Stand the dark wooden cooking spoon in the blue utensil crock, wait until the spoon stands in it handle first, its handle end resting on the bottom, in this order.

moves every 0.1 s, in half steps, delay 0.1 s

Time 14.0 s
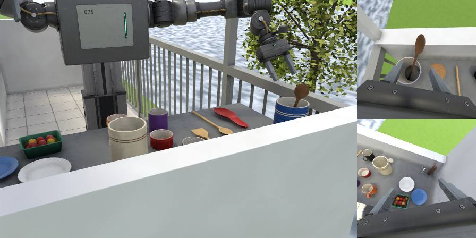C523 R373518480533576443442469425110e292468541 L597573519537577449408522467066e578519615

hold
hold
hold
hold
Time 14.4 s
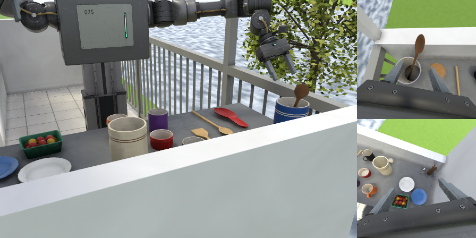C523 R373518480533576443442469425110e292468541 L597573519537578449408522467066e578518615

hold
hold
hold
hold
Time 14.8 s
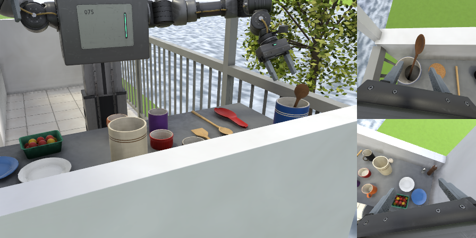C523 R373518480533576443442469425110e292468541 L597573519537578449408522467066e578518615

hold
hold
hold
hold
